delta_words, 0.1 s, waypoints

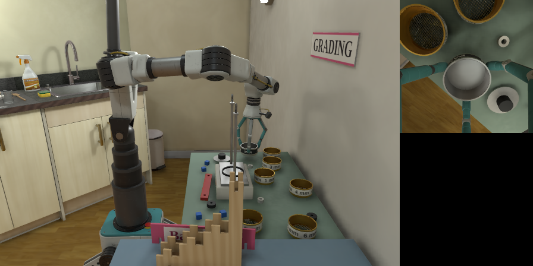R 220 511 1268, -5 100 0, -95 -4 -30, 73, tips 0 -41 199, 38 22 199, -38 22 199. Base. Camera 569, -1 33 95, 100 2 0

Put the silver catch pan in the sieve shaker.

R right 3 up 33 near 83 tipaway 1 ccw 13 tipleft 1 close 14t500519497i474484494m526485494 B500500500
